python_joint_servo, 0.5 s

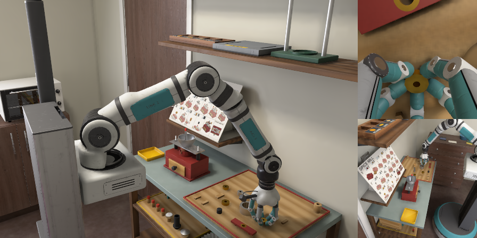R joints 20 58 88 0 34 -44, 608 -195 24, 0 0 -100, 91 42 0, 23, tips 0 -20 145, 18 -6 146, 11 15 145, -12 15 146, -19 -7 145. Torso joints 811. Camera -193 -948 818, 46 82 -34, 87 -49 0
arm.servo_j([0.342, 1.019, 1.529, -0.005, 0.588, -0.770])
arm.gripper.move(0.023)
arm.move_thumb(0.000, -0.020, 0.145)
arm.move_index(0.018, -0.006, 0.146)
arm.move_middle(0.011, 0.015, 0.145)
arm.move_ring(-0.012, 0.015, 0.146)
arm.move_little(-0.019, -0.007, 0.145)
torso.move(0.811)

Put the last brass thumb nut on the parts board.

arm.servo_j([0.340, 1.017, 1.531, -0.005, 0.589, -0.769])
arm.gripper.move(0.027)
arm.move_thumb(0.000, -0.023, 0.145)
arm.move_index(0.020, -0.006, 0.145)
arm.move_middle(0.013, 0.017, 0.145)
arm.move_ring(-0.012, 0.016, 0.146)
arm.move_little(-0.022, -0.007, 0.145)
